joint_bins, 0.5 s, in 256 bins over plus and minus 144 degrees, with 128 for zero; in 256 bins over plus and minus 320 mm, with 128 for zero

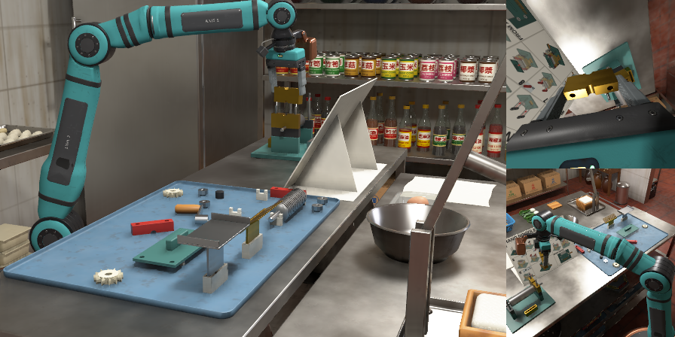R joints -26 9 76 8 88 -53, 685 338 233, 3 17 -98, -98 19 0, 90. Base. Camera 1487 -1485 495, -44 87 -25, 89 45 0

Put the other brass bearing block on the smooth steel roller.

119 133 119 129 132 129 185 128 128 128
